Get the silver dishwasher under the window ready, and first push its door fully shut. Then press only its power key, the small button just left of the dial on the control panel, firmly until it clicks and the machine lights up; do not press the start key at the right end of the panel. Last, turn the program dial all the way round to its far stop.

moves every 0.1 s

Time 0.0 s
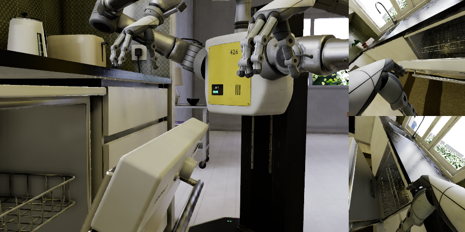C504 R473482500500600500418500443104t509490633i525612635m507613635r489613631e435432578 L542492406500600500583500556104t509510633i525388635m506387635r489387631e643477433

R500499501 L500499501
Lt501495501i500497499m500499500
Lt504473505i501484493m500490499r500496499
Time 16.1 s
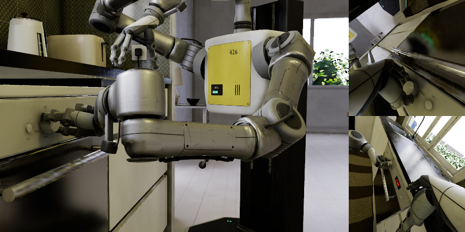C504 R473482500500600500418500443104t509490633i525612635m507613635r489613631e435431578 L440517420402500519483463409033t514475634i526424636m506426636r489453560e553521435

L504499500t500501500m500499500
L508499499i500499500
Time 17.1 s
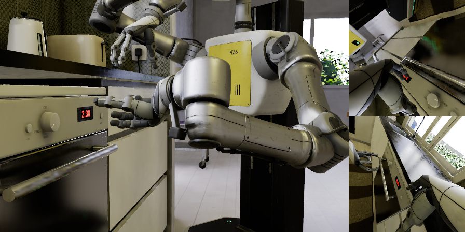C504 R473482500500600500418500443104t509490633i525612635m507613635r489613631e435432578 L468512424402500518483463409077t511496634i526403635m506403635r489456570e579528433

L514495505
L507498503r500500501
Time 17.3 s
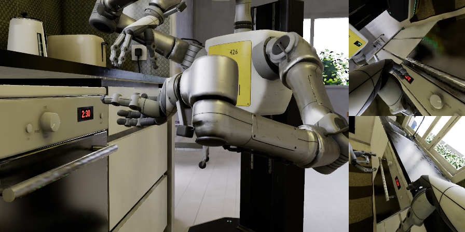C504 R473482500500600500418500443104t509490633i525612635m507613635r489613631e435432578 L470511425402500518483463409079t511497634i526401635m506401635r489457571e582529433

hold
hold
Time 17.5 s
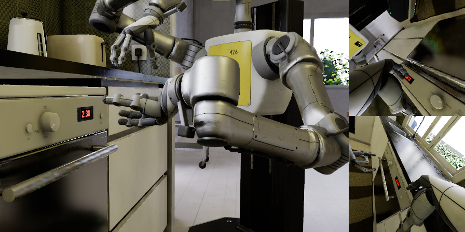C504 R473482500500600500418500443104t509490633i525612635m507613635r489613631e435432578 L470511425402500518483463409079t511497634i526401635m506401635r489457571e582529433

L500498502
hold
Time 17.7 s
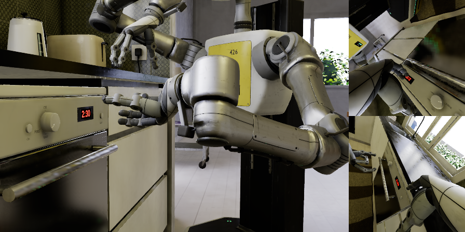C504 R473482500500600500418500443104t509490633i525612635m507613635r489613631e435432578 L470511425402500519483463409079t511497634i526401635m506401635r489457571e582529433

hold
hold
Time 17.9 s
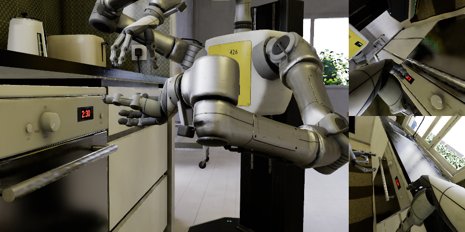C504 R473482500500600500418500443104t509490633i525612635m507613635r489613631e435432578 L470511425402500519483463409079t511497634i526401635m506401635r489457571e582529433

hold
hold
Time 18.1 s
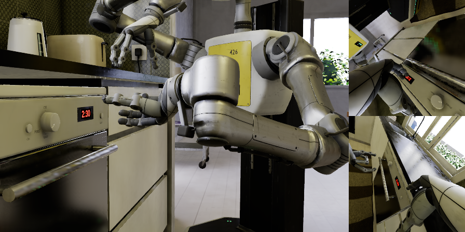C504 R473482500500600500418500443104t509490633i525612635m507613635r489613631e435432578 L470511425402500519483463409079t511497634i526401635m506401635r489457571e582529433

done
